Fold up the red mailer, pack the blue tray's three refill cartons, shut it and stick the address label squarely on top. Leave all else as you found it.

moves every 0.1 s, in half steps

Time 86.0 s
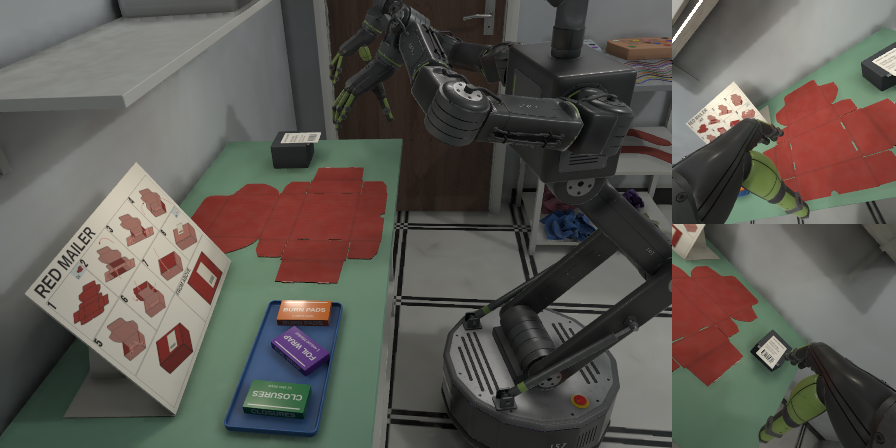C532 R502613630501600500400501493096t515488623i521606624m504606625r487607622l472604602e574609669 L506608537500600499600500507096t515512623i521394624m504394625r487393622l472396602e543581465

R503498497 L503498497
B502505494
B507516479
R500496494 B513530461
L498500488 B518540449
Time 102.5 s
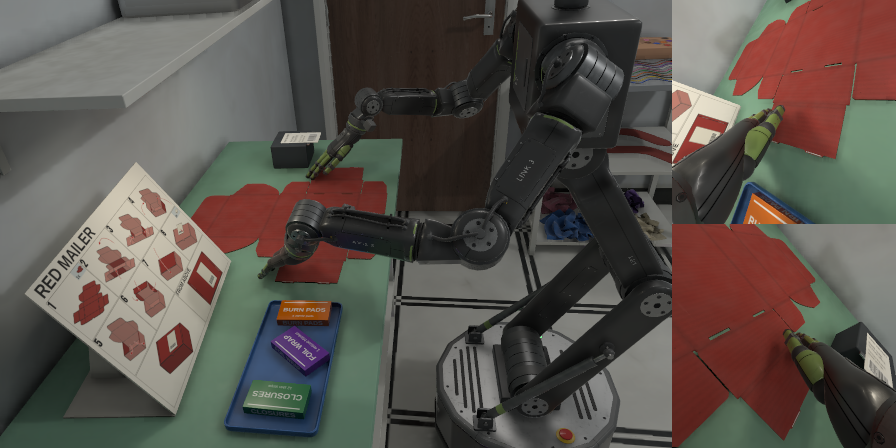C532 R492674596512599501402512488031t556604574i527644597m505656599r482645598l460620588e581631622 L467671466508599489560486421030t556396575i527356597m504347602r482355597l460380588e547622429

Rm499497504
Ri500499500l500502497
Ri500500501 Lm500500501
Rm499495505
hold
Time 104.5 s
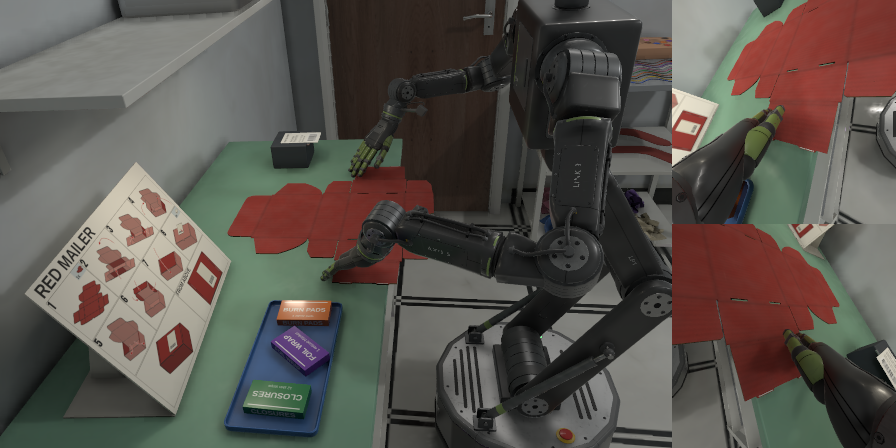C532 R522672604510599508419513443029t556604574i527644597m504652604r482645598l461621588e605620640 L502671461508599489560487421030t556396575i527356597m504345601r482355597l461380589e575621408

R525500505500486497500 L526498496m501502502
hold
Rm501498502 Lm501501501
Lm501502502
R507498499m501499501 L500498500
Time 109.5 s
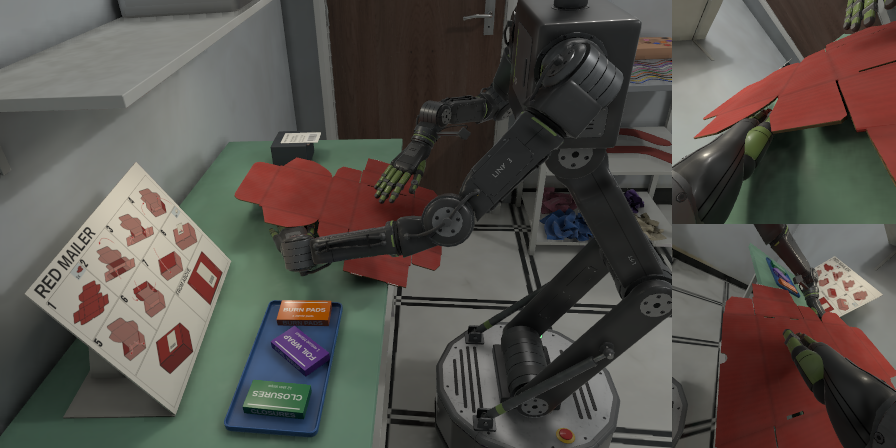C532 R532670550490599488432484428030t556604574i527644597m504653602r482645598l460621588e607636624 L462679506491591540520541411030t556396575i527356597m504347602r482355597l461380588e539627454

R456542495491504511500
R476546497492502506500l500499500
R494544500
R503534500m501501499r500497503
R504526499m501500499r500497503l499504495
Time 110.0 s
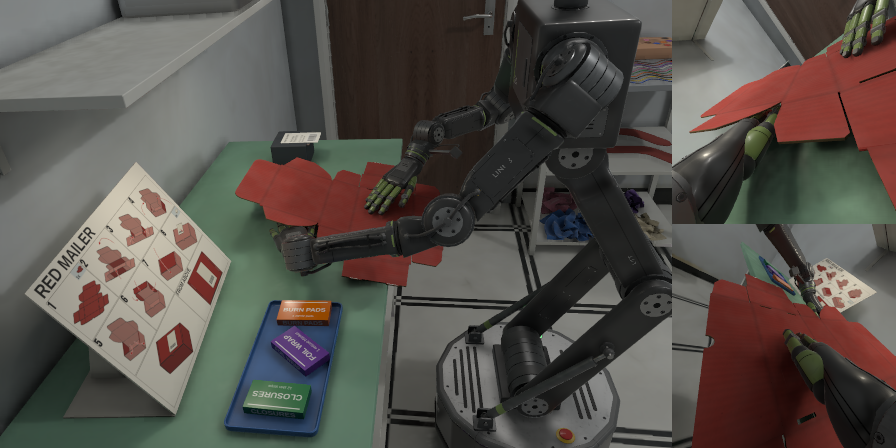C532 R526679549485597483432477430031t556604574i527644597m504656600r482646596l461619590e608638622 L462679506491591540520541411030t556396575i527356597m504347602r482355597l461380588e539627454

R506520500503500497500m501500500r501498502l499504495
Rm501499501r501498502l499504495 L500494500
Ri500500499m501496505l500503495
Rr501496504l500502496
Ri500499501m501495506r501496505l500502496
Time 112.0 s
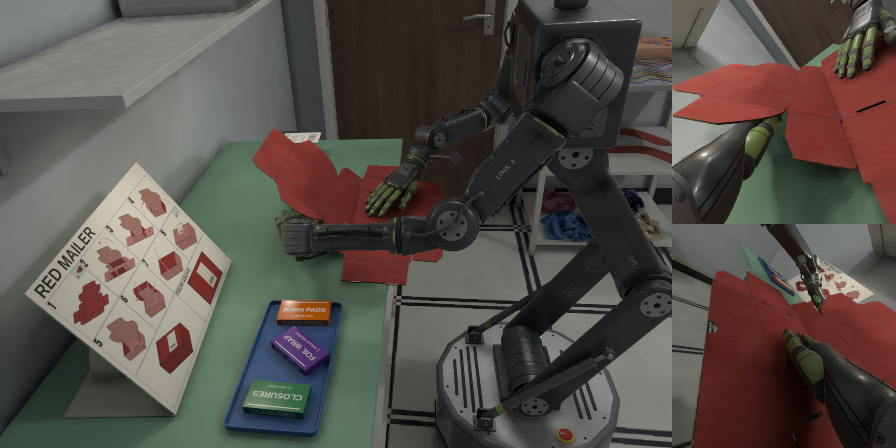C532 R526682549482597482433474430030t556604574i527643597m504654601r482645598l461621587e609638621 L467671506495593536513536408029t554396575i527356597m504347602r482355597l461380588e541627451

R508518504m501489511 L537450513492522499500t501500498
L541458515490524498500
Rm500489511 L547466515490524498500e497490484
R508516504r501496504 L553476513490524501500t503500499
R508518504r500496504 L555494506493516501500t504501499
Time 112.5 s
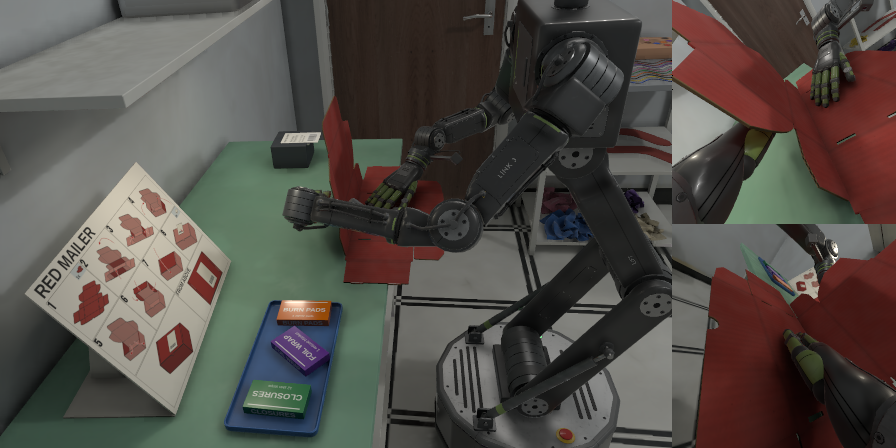C532 R526682549482597482433474430030t556604574i527643597m505654601r483644599l461621587e609638621 L477663509502596529494529404028t553395574i527356597m504347602r482355597l461379588e541626446

L554514499
Ri499500501m499488511r500496504 L552528493497500500500t505502500
L543536489496500501500t505502501
R507518502i499499501m499488512 L533536493t506502501
Rm499487512r500496504 L525532495t505502502
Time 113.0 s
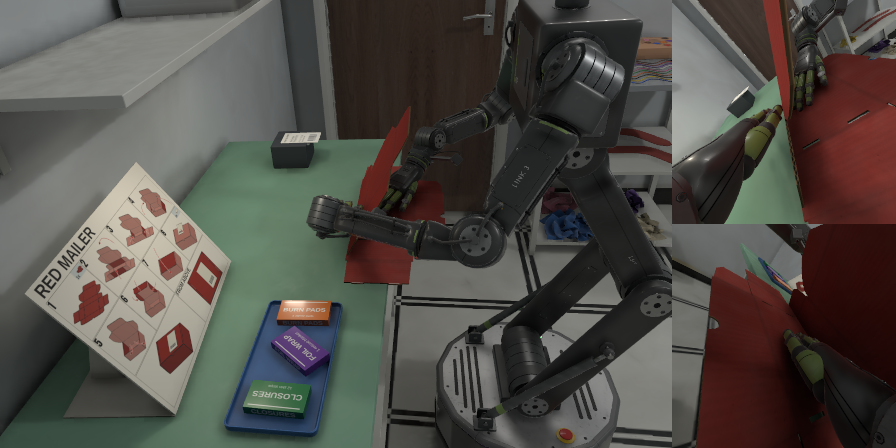C532 R526683549481596481433474430030t556604574i526644596m505654601r482644598l461622587e609638621 L490670508503597526492526404028t554395573i527356597m504347602r482355597l461379588e550631441

R507518505m499487513 L516518497498500501500
Lt504503502
hold
Lt504503502
R507520505i500498502 Lt502502502
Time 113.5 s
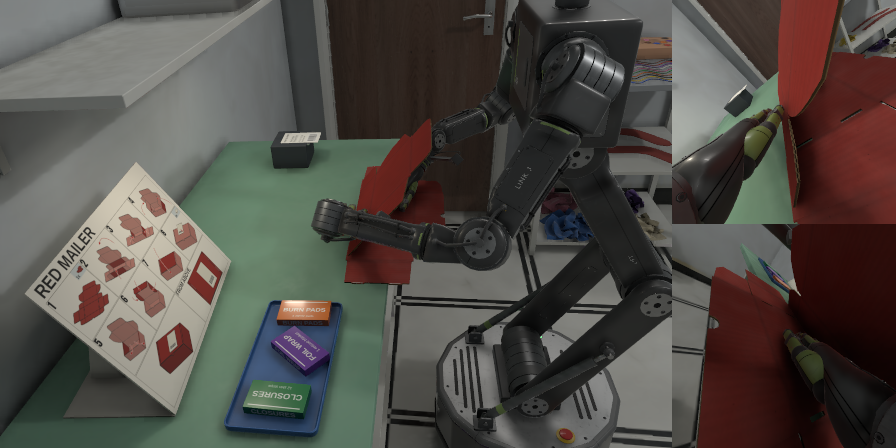C532 R526683549481596481433473430030t556604574i526644596m505654601r482644598l461622587e609638621 L491672507502597525493525403029t555396574i527356597m504347602r482355597l461379588e551632440

Rr500497503 L502502499t502502502
L502504499
Rm499486514 L502504499t503502502
Rr500496504 L503504500
Ri501498502
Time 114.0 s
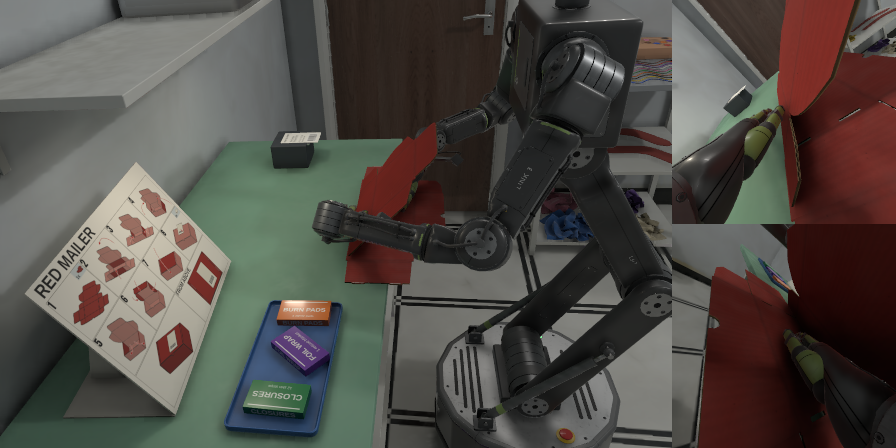C532 R526683549481596481434473430030t556604574i526644596m505654601r482644598l460622587e609638621 L492673507502597525493525403030t555396575i527356597m504347602r482355597l461379588e552632440

L503502500t503502501
Ri500498502m499485514r501496505 L503502500t503502501
Ri500498503 L504504499
Ri500497503r500496504
Ri500498503r500497503 Lt502501501
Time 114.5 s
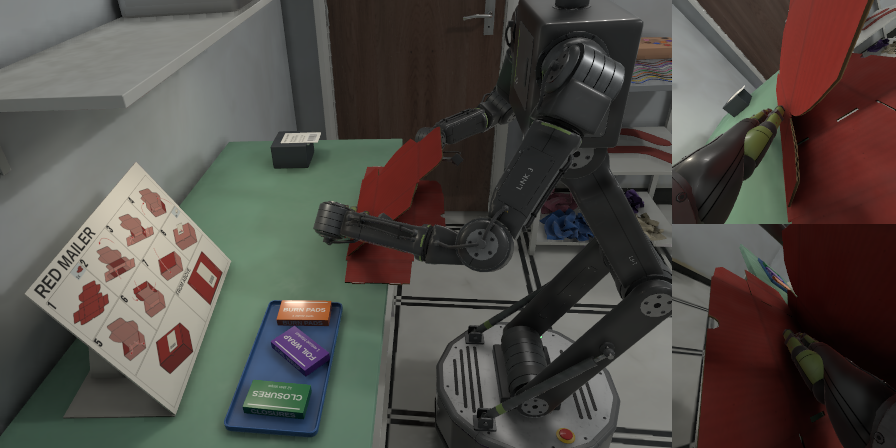C532 R526683549481596481434473430029t556604574i527643597m505654602r483644598l460622587e609638621 L492673507502597525493525404030t555396575i527356597m504347602r482355597l461379588e552633440

L503504500
L504504499
Ri500499501m498485514r500498503 L504504499t504502500
L503504500
L503504500498502501500t505503501
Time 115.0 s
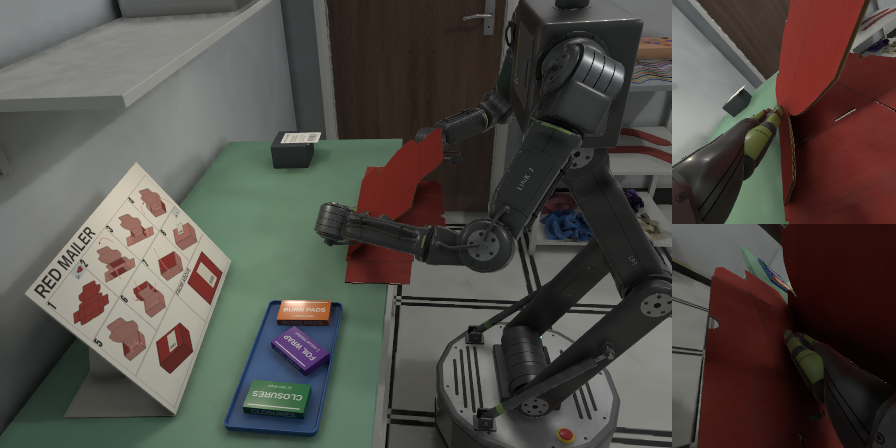C532 R526683549481596481434473430030t556604574i527644597m505654602r483644598l460622586e609638621 L493673507503597525493525404029t554396574i527356597m504347602r482355597l461379588e553633439

Ri500498502 L504504502t503502501
Rr500497503 L504504502t504502502l500501500
Rl500501498
L503506500t503502502
Rr499498501l499502497 Lt505503502l499496495
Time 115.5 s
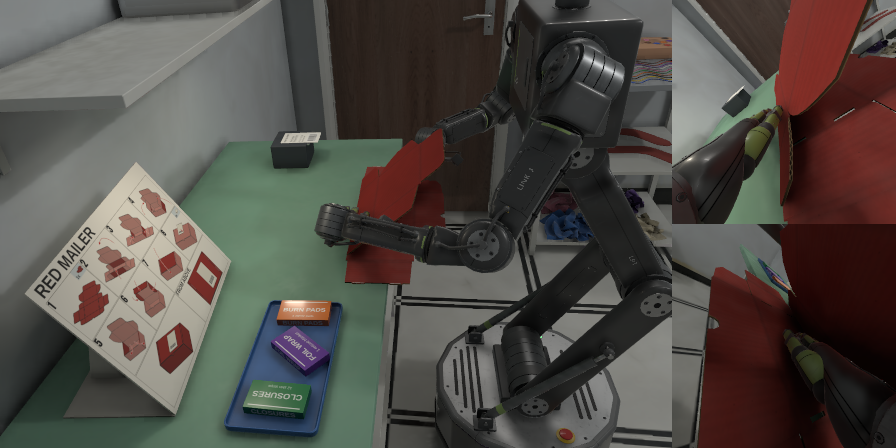C532 R526683549480596481434473430030t556604574i527643597m505654602r483644598l461621587e609638621 L493674507503597526493526404028t553395574i527356597m504347602r482355597l461382591e553633439

Rl499502497 L506506500t505504502
Rr500499501 Lt506504502
Rr500499502
R507520505m498485515 Lt504503503
L503506500t504503503
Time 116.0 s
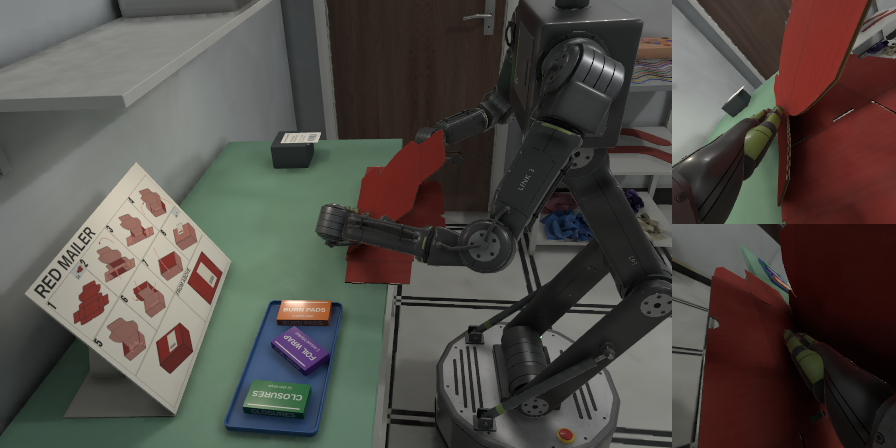C532 R526683549481596481434473430030t556604574i527643597m504654601r482645598l460621587e609638621 L493674507503597526493526404028t553395574i527356597m504347602r482355597l461379588e553633439

Rm498484515
Lt502502503
L504508502t502502503
Rm498485514 Lt501502503
L503506500
L503506500
Rr500498501 Lt503503503
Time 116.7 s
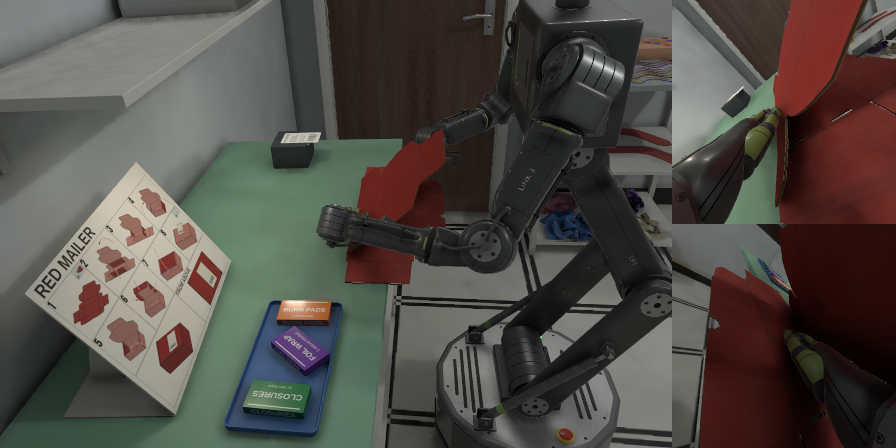C532 R526683549481596481434473430030t556604574i527643597m504654601r482645598l460621587e609638621 L494674507503597526492526404027t549394574i527356597m504347602r482355597l461379588e553633439

Rm498484514 L503506500
L503508500
hold
Rm498484515r500500501 Lt503503503
L503508500
Rr500499502 Lt503502503
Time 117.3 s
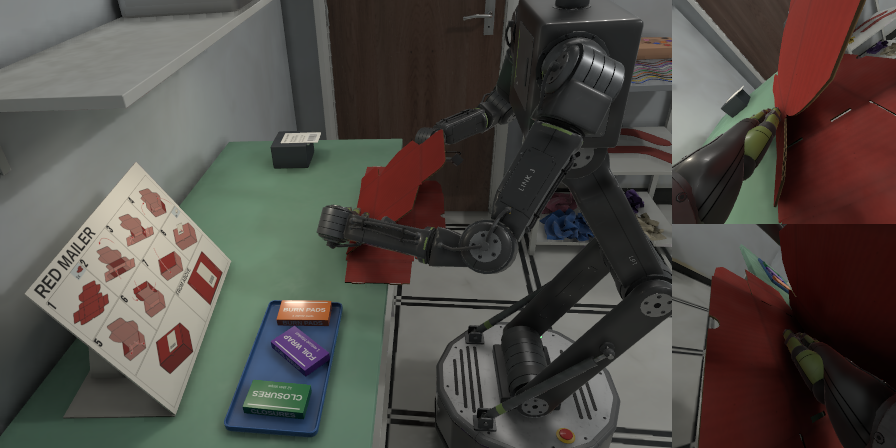C532 R526683549481596481434473430030t556604574i527644597m504654601r482645597l460621587e609638621 L494674507503597526493526404028t548394574i527356597m504347602r482355597l461379588e554633439

Ri501498502 Lt503502503
Lt502502503
Rm498483516 L504508499t503502503
hold
Lt505503503
Rr501498502 Lt504503503
Lt505503503
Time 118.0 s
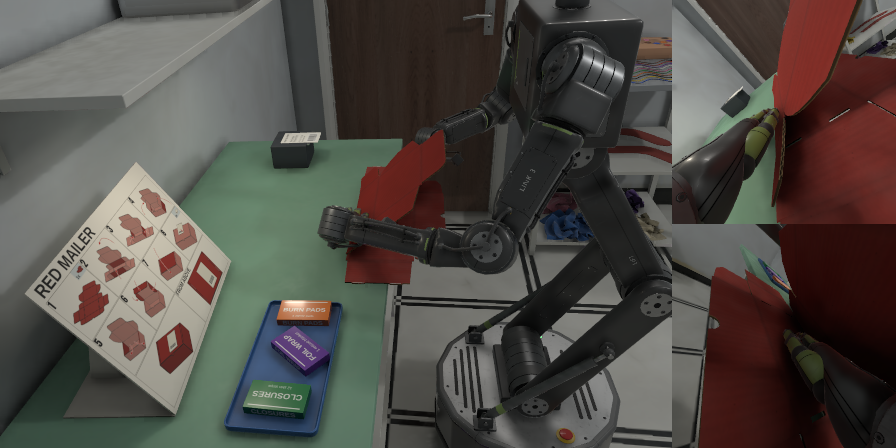C532 R526683549481596481434473430030t556604574i527643597m504654601r482645598l460622587e609638621 L494675507503596526493526404026t545393574i527356597m504347602r482355597l461379588e554634439

L503508500t508504503
Rm498482516 Lt509505503l500501500
Rr500499501
Ri500498503 L504508499t510505503
Ll499496495
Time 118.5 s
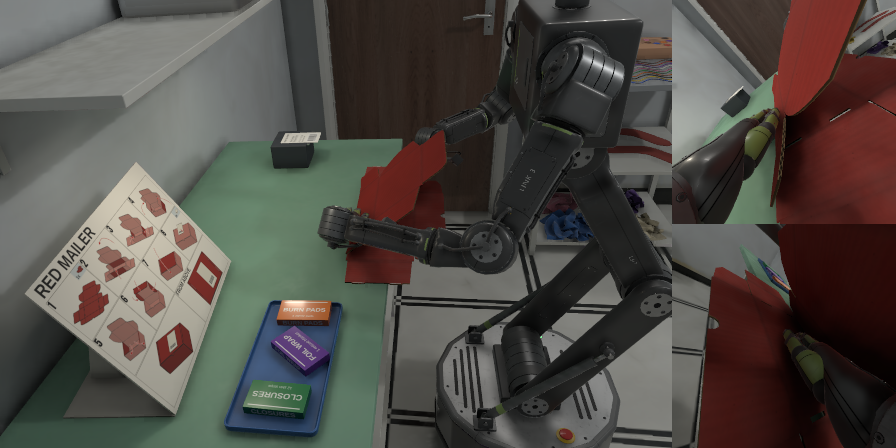C532 R526683549481596481434473430030t556604574i527643597m504654602r482645598l460622587e609638621 L494675507503596526493526404027t546394574i527356597m504347602r482355597l461382591e554634439

hold
Ri500499501
Ri500498502
Ri500499501
Lt510505503
hold
Rm498482516
hold
Rl500502497
Rl500501498
Rl500502497
Rl500502497
Rr500500501
Rl499502497
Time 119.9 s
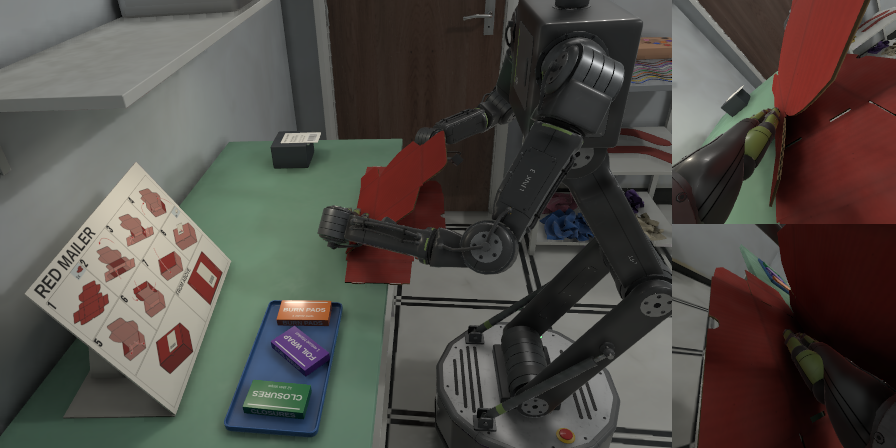C532 R526683549481596481434473430030t556604574i527644597m504654602r482645598l461622587e609638622 L494675507503597526493526404027t547394574i527356597m504347602r482355597l461379588e554634439

L503506500t509504502
Rr500500499 L490488503
Rr500499500 L471466506498502504500t510505502
Ri501498501r500499501 L457450508501502504500t507503502
Rr500500499 L451448510503500500500t505502500
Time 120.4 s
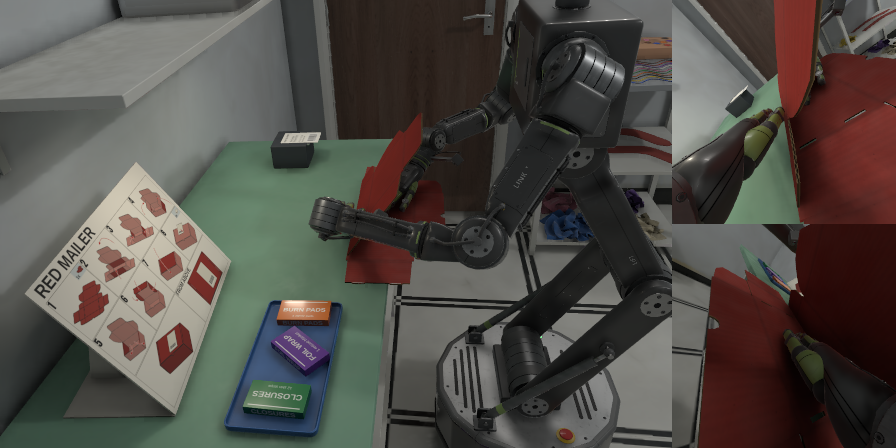C532 R526683549480596481434473430030t556604574i527643597m504653602r482644599l460621587e609638621 L490671508503597525493525404031t554397576i527356597m504347602r482355597l461379588e549631441

Rm498482516 L442460509506496500500t504501500
Ri500499501r500501498 L437478509506492500500t497498500
Ri500500501r500501498 L436500507508486501500t498498498
Rr500501498 L438516508510478502500
Ri500499502r500501497 L461516504507482502500
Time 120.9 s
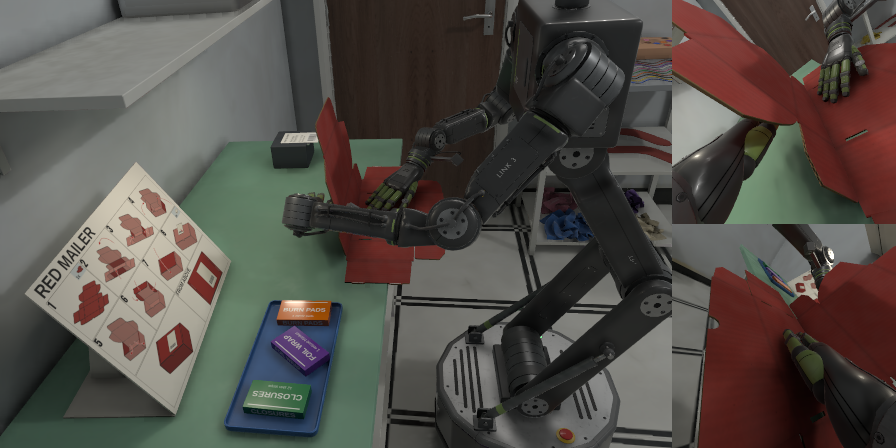C532 R526683549480596481434473430029t556604574i527643597m504653602r483644599l460621587e609638621 L474665510501595531500531405030t555396575i527356597m504347602r482355597l460379588e540626449

Rr500501497 L486506502
Rr500502496 Lt501500500
Rr499503494
Rr499503493 L499498496
L485502460
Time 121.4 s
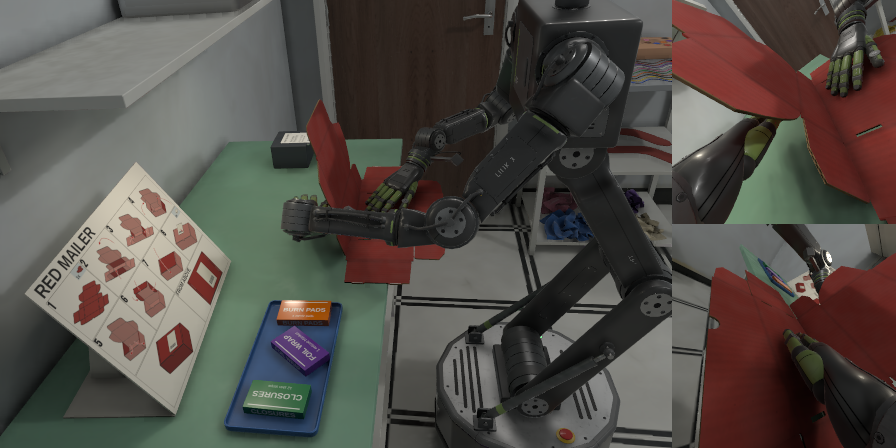C532 R526683549481596481434473430030t556604574i527643597m504654602r482647596l460621587e609638621 L470666511498594533505533406030t556396575i527356597m504347602r482355597l460379588e540626450

Ri500499501r500501498 L470506415
Rr501498503 L467504387
Rr501496506 L474502380
Rm499482517r500498504 L493498377497498500500
L517498384494496500500
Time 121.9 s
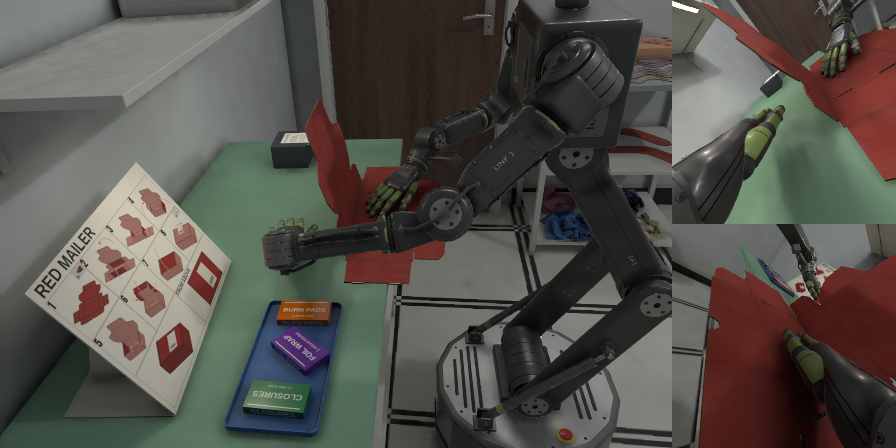C532 R526683549481596481434473430030t556604574i527644597m504654601r482645597l460622587e609638622 L464667483498594533506533406030t556396575i527356597m504347602r482355597l460379588e535618443

Ri499498502 L544500397489492499500
Rm499482516r500500499 L568500413485490497500
Rm499483516r501500500 L588498433482490497500e600522405
Ri500498502m499483516r500500499 L600494454480490498500e607510407
Rm499482516r501500500 L613492475480492496500e609498412
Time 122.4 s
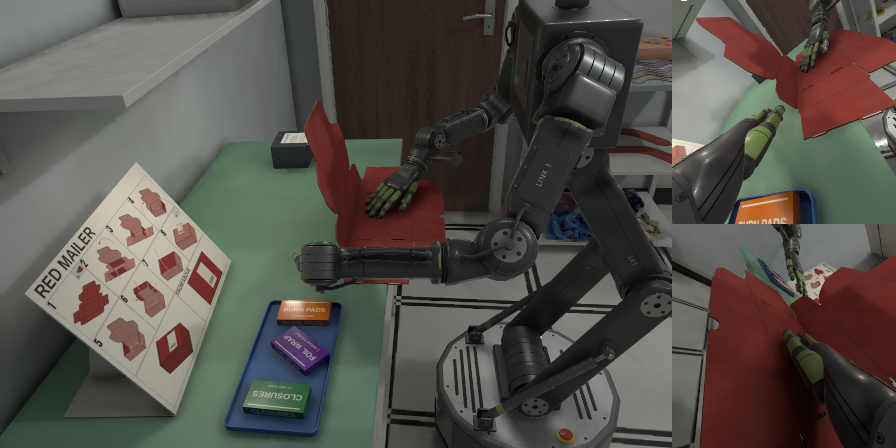C532 R526683549481596481433473431030t556604574i526643597m504654602r482645598l460622587e609638621 L483668460497598519515519403030t556396575i527356597m504347602r482355597l460379588e558623420

Rm500483516r500501499 L617486490482492497500
L619486498486494496500
Rm500483516r500500499 L623490503490494498500
Ri501498502m500483516r500501497 L622496514496492498500
Rm500483516r500500499 L620500530499490498500
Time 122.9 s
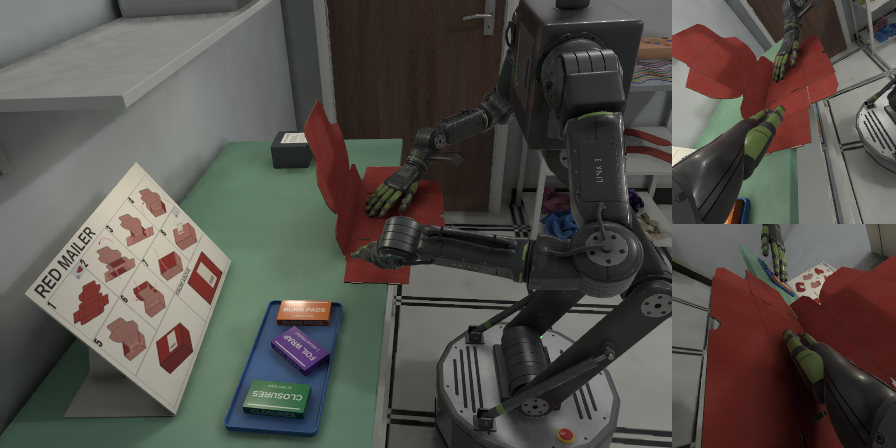C532 R526683549481596481433473431030t556604574i526643596m503654601r482645596l460622587e609638621 L515665459498600507523507403030t556396575i527356597m504347602r482355597l460379588e586614401

R507514505i501498503r500499501 L616506544502488499500e594472481
R507504505i501497503 L612510555504488499500e591488496
R507494505i501498503m501483515 L610512562504486499500e592500509
R505488503m501483514 L607514567504486499500e592512522
R494478500511488491500i500501499m502483513 L603516572504484502500e600522538
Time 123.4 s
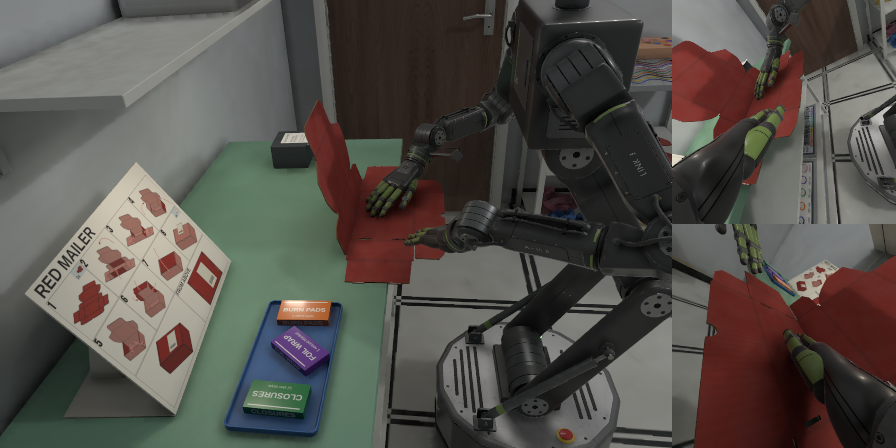C532 R527680549483597483433476430026t556604574i527642599m503649607r482645597l460622587e608638622 L545668473497599509535510407030t556396575i527356597m504347602r482355597l460379588e611611401

R477466491517466489500i499501498 L599518576505482503500e607528558
R465456483521450488500m502491507 L591522583508482504500e618530578
R459450480521446488500i500501499m502495504 L581528586511482504500e620526595
R459452480518452490500i500501499m501506496 L569528581511484507500
R469460485513462491500m500513491 L554524567510486505500
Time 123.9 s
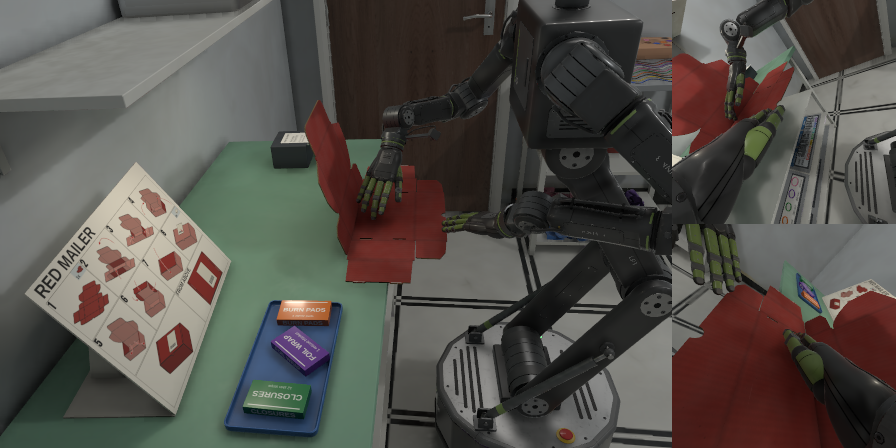C532 R518670545496600494464493407021t556604574i527643597m505637616r482644597l460622586e581631621 L568674495490598516550519415030t556396575i527356597m504347602r482355597l460379588e641618422

R480472488510472494500m499513489 L537518550508490504500
R485480492507480496500m499509491 L524512535505492503500
R492488494503488497500m500505494 L515506521
R496494498
L501502502
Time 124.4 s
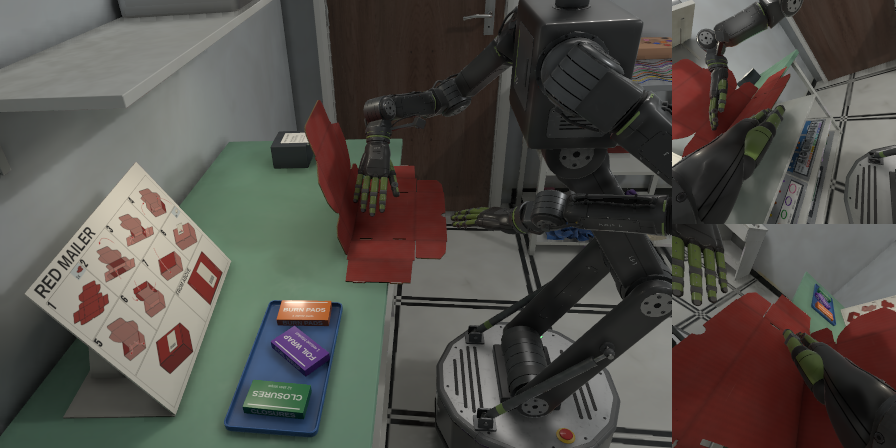C532 R515665543500600499480499402029t556604574i527643597m505653603r482644597l460622586e570628618 L574677504487597520554524420030t556396575i527356597m504347602r482355597l460379588e650617431

Rm500501499
hold
L500498500501500502500
hold
R500502500
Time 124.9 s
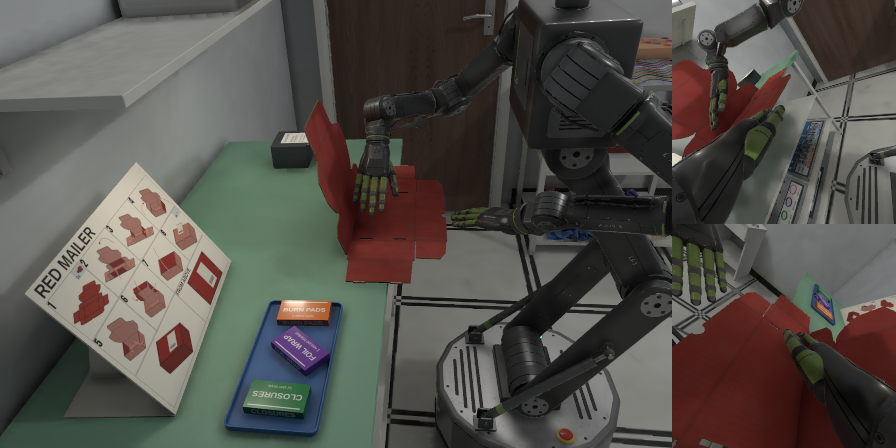C532 R515665543500600499480499402030t556604574i527643597m505654602r482644597l460623586e570628618 L574677504486597520554524420030t556396575i527356597m504347602r482355597l460379588e650617431

hold
hold
hold
Rt503498501i499498502m500499502l500501498
R498498501t518481511i496491510m499482514r501492508l500500499
Rt521453530i492478520m499429522r503451523l502480515
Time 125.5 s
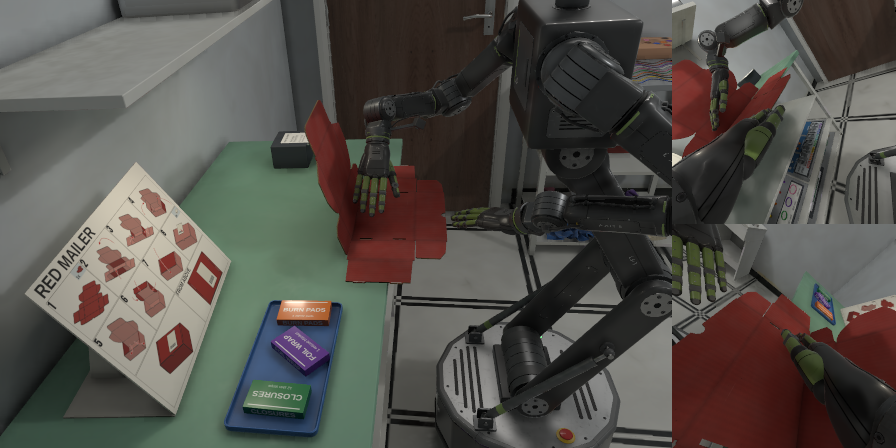C532 R515665543500600499480499402031t562598578i525640600m504649607r482642600l460622587e570628618 L574677504486597520554524420030t556396575i527356597m504347602r482355597l460379588e650617431

Rt499426543i491469522m501399489r506409504l511440514
R500500500t455412539i493477514m502420458r506413463l517422483
Rt445431520i497484508m503465457r504452447l513444458
Rt460462503l510482465
Rt484483497m500498493r501499489l504499484
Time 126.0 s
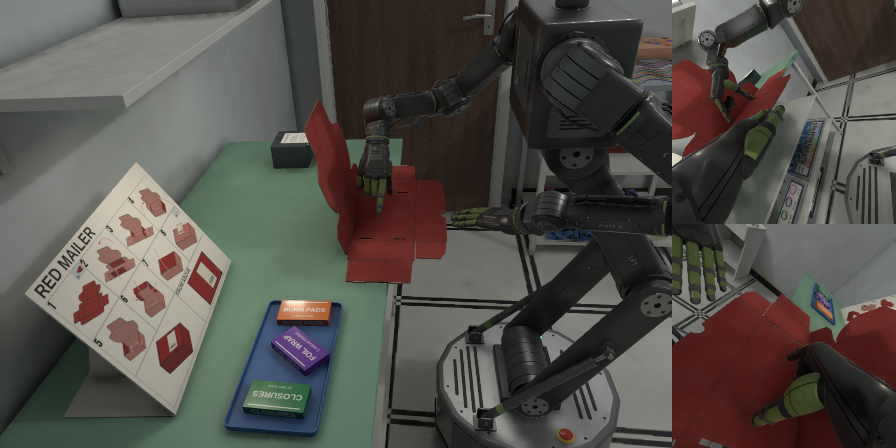C532 R514665543500600499480499402065t525495625i516607623m506544579r490540569l478539565e570628618 L574677504486597520554524420030t556396575i527356597m504347602r482355597l460379588e650617431

Rt490493498m500500495r501500497l501500494
Rr500500499
hold
hold
hold
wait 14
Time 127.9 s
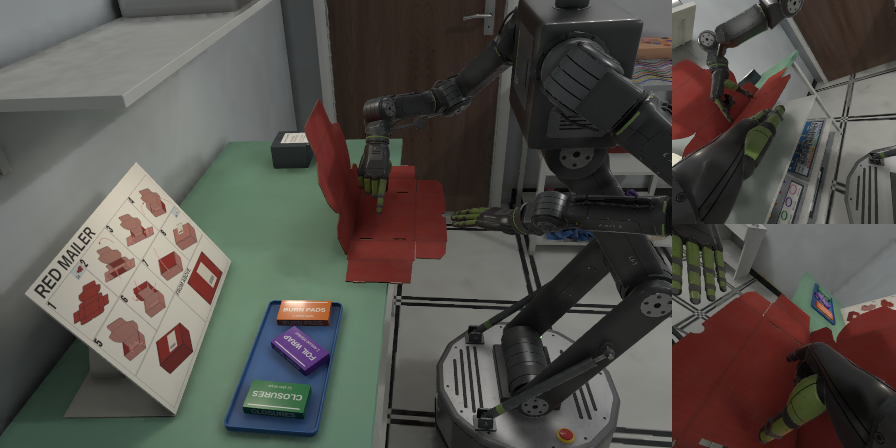C532 R515665543500600499480499402072t515488623i516606624m506544574r490540566l478539560e570628618 L574677504486597520554524420030t556396575i527356597m504347602r482355597l460379588e650617431

R501514502503500500500 L515514511504492502500
R504528502504500499500 L528528521507484505500
R504528502 L525540523507486505500
R503518500502500499500 L507544520
L484540519
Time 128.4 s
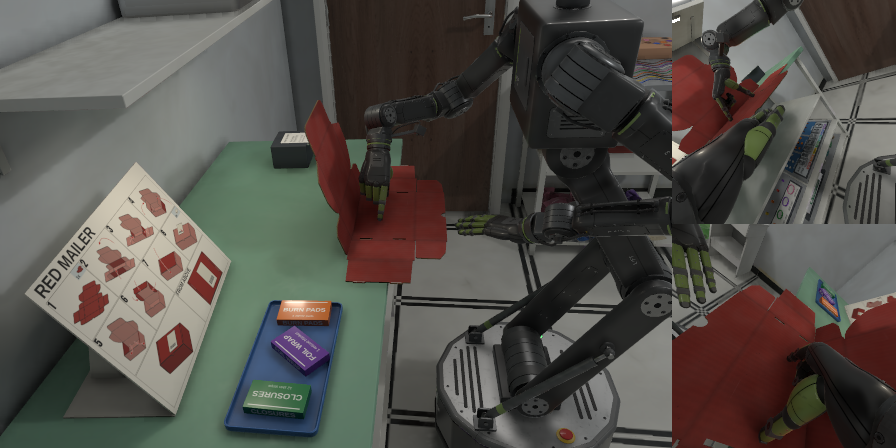C532 R515670544500600501480501402072t515487623i515606623m506544574r490540566l478539560e571629617 L577685508482596523560529426030t556396575i527356597m504347602r482355597l460379588e653616435

R500508500i500499500 L467530517
L457516518
L455502518
L469496510
L487496503500498500500e502506514
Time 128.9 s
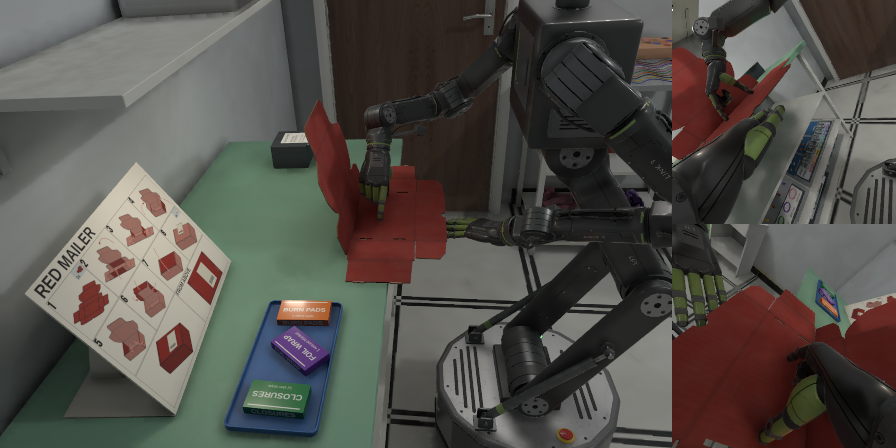C532 R515670543500600501480501402073t515487623i515607623m506544574r490540566l478539560e571629617 L568689513482596523560529425030t556396575i527356597m504347602r482355597l460379588e648626441

Rt501501501i500498501 Le506498510
hold
hold
Ri500498500
Rt501501501i500497501
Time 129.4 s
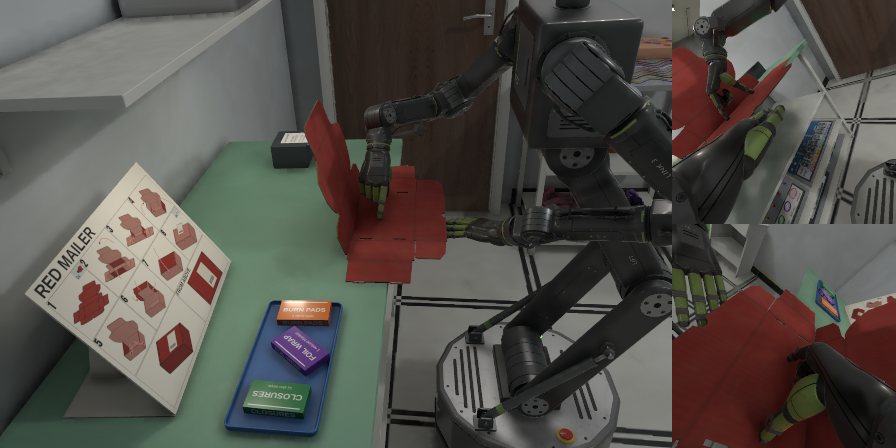C532 R515670543500600501480501402072t515488623i515606623m506544574r490540566l478539560e571629617 L568689513482596523561529426030t556396575i527356597m504347602r482355597l460379588e648626443

Ri500496501 L497500500
Ri500495502
Ri500493502
Rt501502501i500492502 L498500501
Ri500492502
Rt501503501i501491502
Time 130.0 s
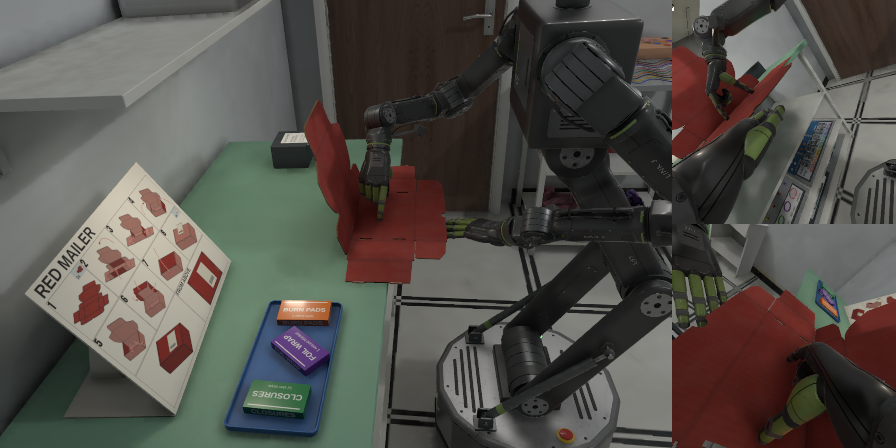C532 R515670543500600500480500402072t515487623i515605624m506544574r490540566l478539560e571629617 L568689513482596523561529426030t556396575i527356597m504347602r482355597l460379588e648626443

Ri501490503
Ri501489503
R501510504i501488503
R501514504t501503501i501487503
Rt500504501
Ri500488503
R502516506
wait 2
Rt501505502
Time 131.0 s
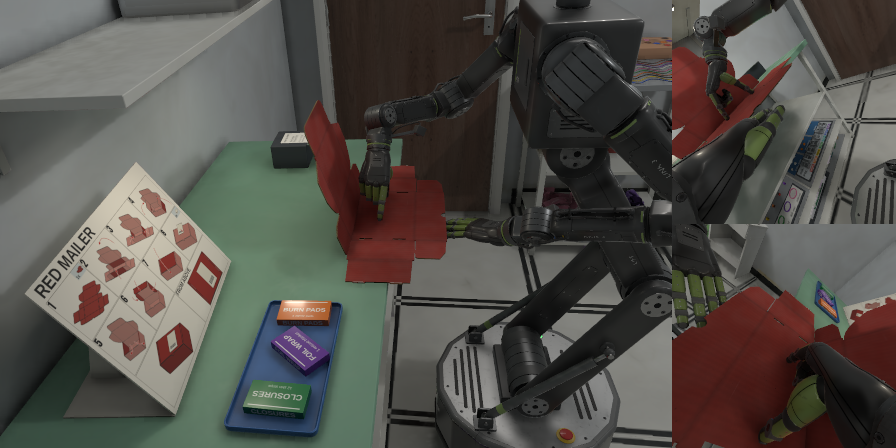C532 R515670543500600500480500402072t515487622i515604624m506544574r490540566l478539560e571629617 L568689513482596523561529426030t556396575i527356597m504347602r482355597l460379588e648626443

hold
hold
L497496500
L488484505500502500500
Ri501488503 L481470508499504498500
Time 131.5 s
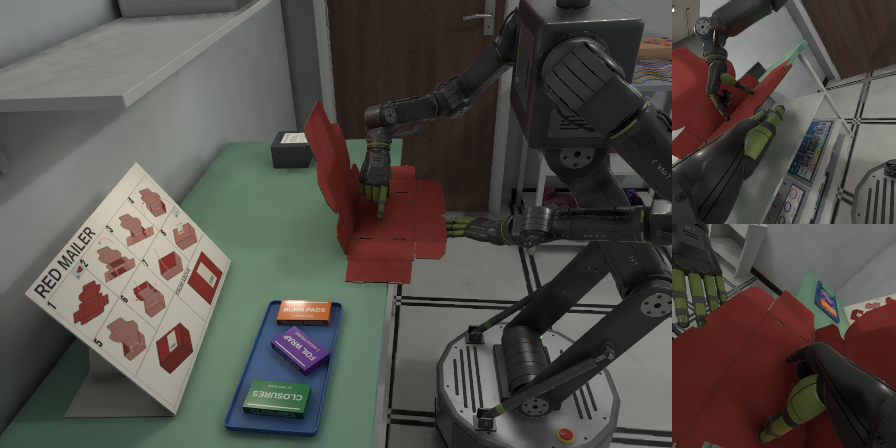C532 R515670543500600500480500402071t515487623i515604624m506544574r490540566l478539560e571629617 L567688513482596523560529426030t556396575i527356597m504347602r482355598l460379588e648626443

L481458503499510498500r500503503
Rt500505502 L482450494499516498500r499500499
L477450491497520497500l499497496
L471450491496520498500r500496495e453526472
L466452494496516498500r500496495l499497495e453528485
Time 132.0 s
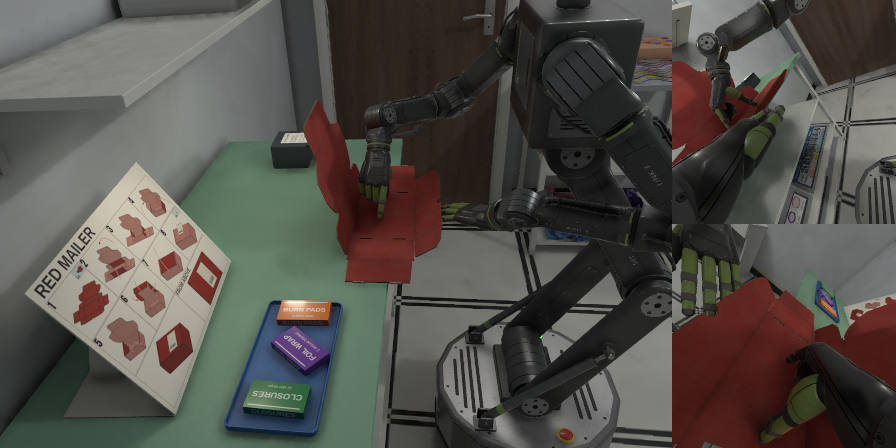C532 R515670543500600500480500402071t515487623i515603624m506544574r490540566l478539560e571629617 L563678512487597522551526418030t556396575i527356597m504347602r482358600l461379588e640631438

Rt501506502 L462452498497510500500r500497496e455530499
L459454504497504500500l498495493
L455458506496502498500r499498498l498494491
Ri502488503 L451468507496500498500r499498498l497494490
L446480507496500498500r499499499
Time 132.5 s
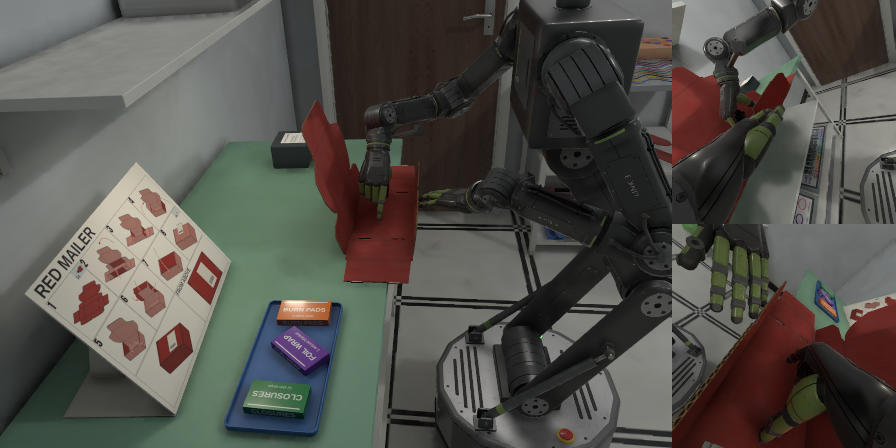C532 R515670543500600500479500402070t515488623i514603624m506544574r490540566l478539560e571629617 L553667512491598518546520414030t556396575i527356597m504347602r482354595l462379588e627640441

L443492507493500498500r500501501l496496492
L446502507493498498500l496497494
L455510506495498497500r499501501
L467512504496500495500r497500501l500500501
Ri503488503 L481508503r496500501l501501504
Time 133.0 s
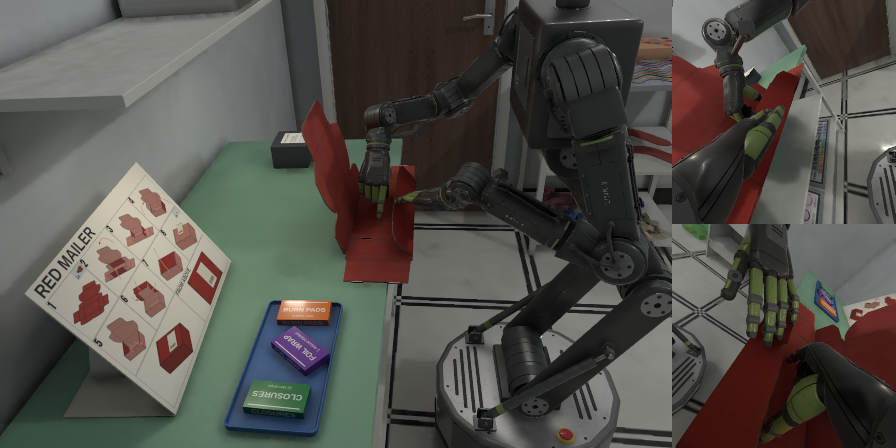C532 R515670543500600500479500402070t515488623i515603624m506544574r490540566l478539560e571629617 L542668513493599513546515412030t556396575i527356597m504347602r485355598l458375580e613646445

L493504501499498498500r496500500
Lr495500500l501502503
Lr495499498l501501502
Lr495499498
Lr495500500
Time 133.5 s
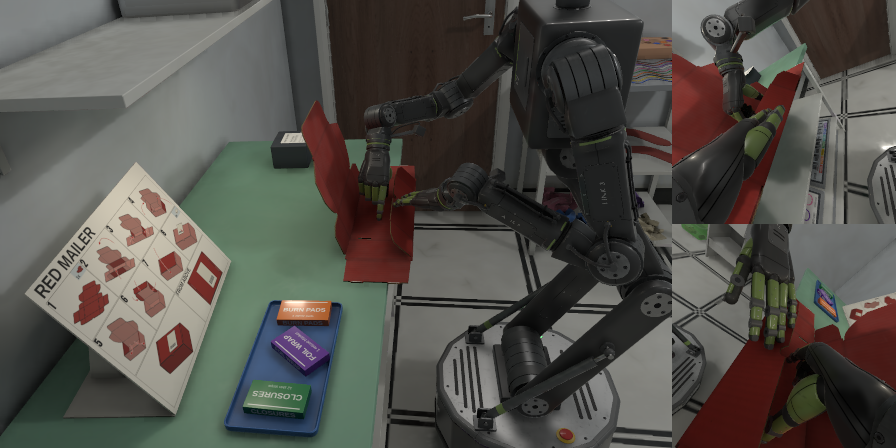C532 R514670543500600500479500402070t515488623i515603624m506544574r490540566l478539560e571629617 L541668513493599513546515412030t556396575i527356597m504347602r483355598l460377585e613646445

L497502500
Lr495499498
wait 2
Lr495499497
Lr495499497
Lr495499497
Lr495499496
Lr495498495
Rt500506502 L496504498r495497494
L494504500r495496493
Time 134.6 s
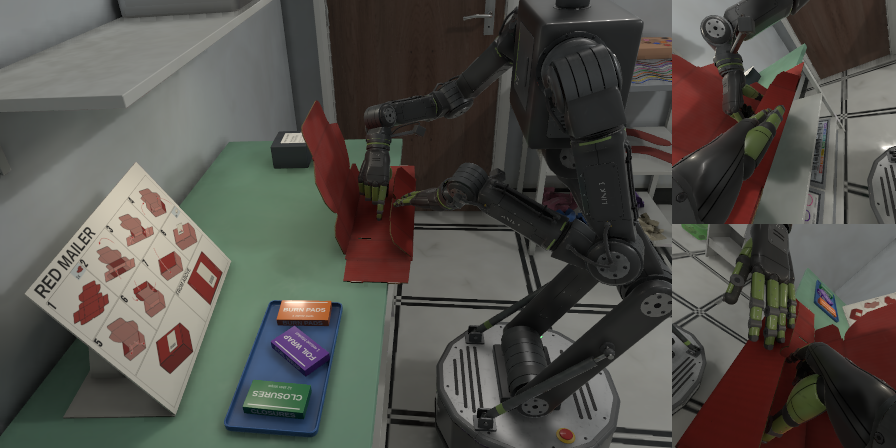C532 R515670543500600500479500402070t515488623i515603624m506544574r490540566l478539560e571629617 L541668513493599513546515412030t556396575i527356597m504347602r482355598l460377585e612646445

Lr495496492
L494502500r495496491
L494504500r495496492
Lr496496491
Lr497499495
